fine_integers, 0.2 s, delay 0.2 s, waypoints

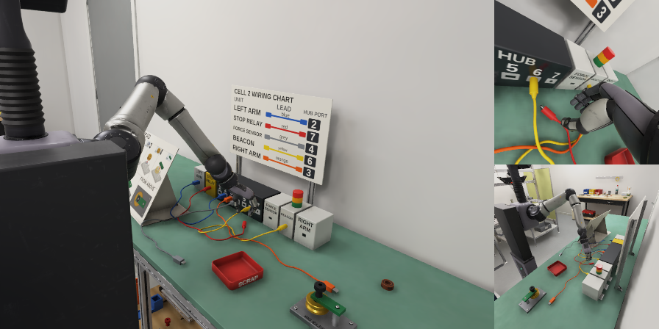R 137 -593 75, 9 -8 -99, -67 -74 0, 26, tips 13 20 105, 17 59 106, 3 59 105, -10 59 102. Base. Camera -658 47 585, 74 -60 -32, -62 -79 4
13729,-59306,7492,28862,-11177,1668,2644,1268,1965,10485,1736,5853,10564,338,5886,10536,-1017,5938,10207,0,0,0

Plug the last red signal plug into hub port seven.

14963,-60417,3028,28783,-11243,1709,2640,1270,1968,10489,1736,5907,10569,337,5879,10539,-1020,5963,10202,14,-20,-5
